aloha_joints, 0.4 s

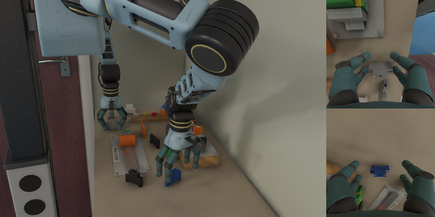R joints 73 52 -126 119 -130 55 64, 292 -204 63, 0 0 -100, -94 -33 0, 91, tips 19 -53 131, 19 54 131, -19 54 131, -19 -54 131. L joints 48 59 -120 125 -156 60 -99, 181 207 29, 0 0 -100, -98 20 0, 40, tips 19 28 131, 19 -29 131, -19 -35 131, -19 35 131. Torso joints 857. Base. Camera -5 -832 542, 34 86 -39, 94 -35 3
[0.832, 1.022, -2.089, 2.188, -2.716, 1.045, -1.719, 0.36, 0.019, 0.028, 0.131, 0.019, -0.029, 0.131, -0.019, -0.035, 0.131, -0.019, 0.035, 0.131, 1.267, 0.912, -2.207, 2.076, -2.266, 0.957, 1.117, 0.81, 0.019, -0.053, 0.131, 0.019, 0.054, 0.131, -0.019, 0.054, 0.131, -0.019, -0.054, 0.131, 0.857, 0.000, 0.000, 0.000]

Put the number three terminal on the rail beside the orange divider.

[0.861, 1.067, -2.085, 2.269, -2.699, 1.087, -1.734, 0.18, 0.019, 0.027, 0.131, 0.019, -0.028, 0.131, -0.019, -0.027, 0.131, -0.019, 0.026, 0.131, 1.267, 0.912, -2.207, 2.076, -2.267, 0.957, 1.118, 0.81, 0.019, -0.053, 0.131, 0.019, 0.053, 0.131, -0.019, 0.054, 0.131, -0.019, -0.054, 0.131, 0.857, 0.000, 0.000, 0.000]
